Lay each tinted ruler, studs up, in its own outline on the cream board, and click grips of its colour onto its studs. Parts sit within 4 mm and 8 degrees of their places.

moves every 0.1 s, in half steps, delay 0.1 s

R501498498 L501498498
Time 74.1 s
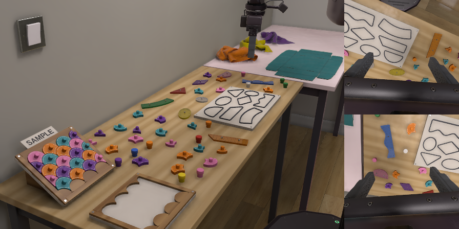C524 R594587682500600500478500402110e656480703 L572586585500600500478500402110e582460534

R501504498 L501504498
R503518497e494518499 L501518498e497522503
R503532497e498534499 L501534498e498536500
R501536498e498540499 L501538498e502542500
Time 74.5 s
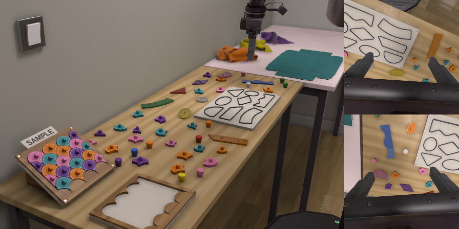C524 R595591682500600500478500402110e656484703 L572591585500600500478500402110e582464534

R501526498e498532499 L501528498e502532500
R501512498e498516499 L503514497e500518500
hold
hold
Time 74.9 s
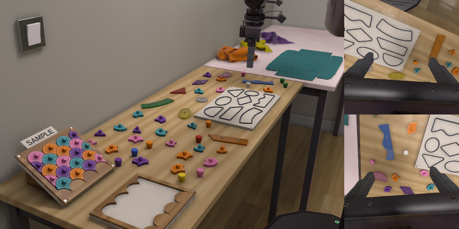C524 R594595682500600500478500402110e656489703 L572595585500600500478500402110e582469534

hold
hold
L494500485500494500500
L486500468500488500500
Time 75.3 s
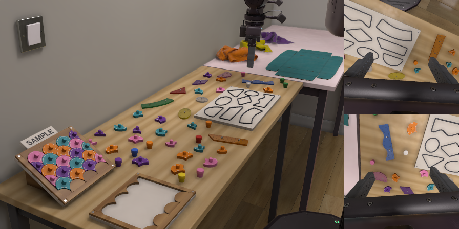C524 R594595683500600500478500402110e656489703 L571595584500600500481500402110e582469533

L478498448502480500500
L470498431502474500500
L463500420500470500500e484518424
L460500417500466500500e477538401
